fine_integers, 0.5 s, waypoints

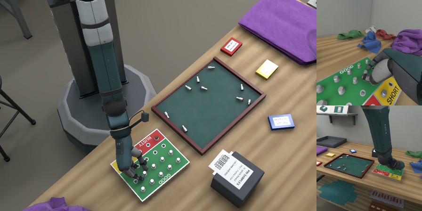R 727 -36 37, 41 41 -82, 73 -68 2, 9, tips 16 30 124, 16 63 126, 7 45 66. Camera 1164 -145 1133, -50 19 -84, 38 93 -1
72658,-3561,3676,-25613,-11229,-8266,894,1574,2972,12434,1630,6267,12606,689,4466,6604

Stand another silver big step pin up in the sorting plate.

72539,-219,6573,-25275,-13032,-7581,1036,1420,2799,12426,1530,6467,12506,592,4250,7255
